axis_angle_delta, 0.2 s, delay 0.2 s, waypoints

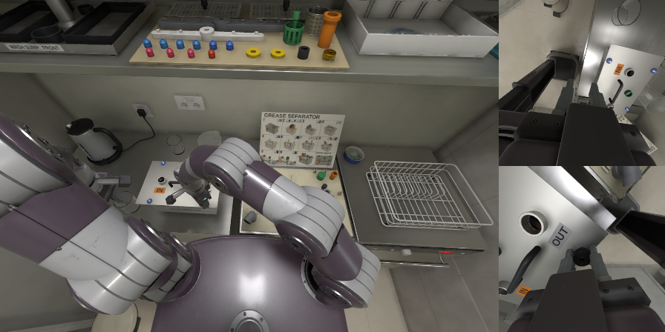R 317 198 182, 0 0 -100, -69 -73 0, 31. L 220 399 357, 1 0 -100, 100 0 1, 32. Base. Camera 13 4 903, 55 1 -83, 3 -100 0

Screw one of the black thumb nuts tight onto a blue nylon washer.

right position: -0.2 0.0 -0.2; rotation: -0.18 0.23 -0.96 0.8; gripper: 4.1
left position: -0.1 0.0 0.0; rotation: -0.60 0.75 0.29 0.4
base: 0.0 -0.1 0.0
